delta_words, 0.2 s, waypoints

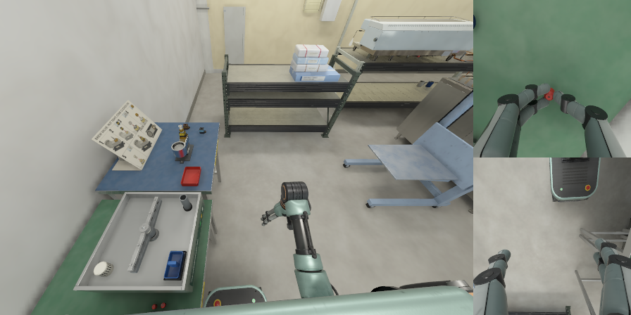R 192 707 279, 0 100 0, -100 0 -7, 126, tips 0 -75 146, 12 74 147, -12 74 147. L -637 847 -159, -2 100 -10, -87 -7 -48, 3, tips 0 9 144, 12 -11 146, -12 -11 146. Base. Camera 1661, 0 74 68, 100 0 0

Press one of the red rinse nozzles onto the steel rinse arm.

R away 1 tipaway 0 L right 60 up 29 away 57 tipnear 5 ccw 10 tipleft 3 close 3t500486493i500512495m500511495 B500499500
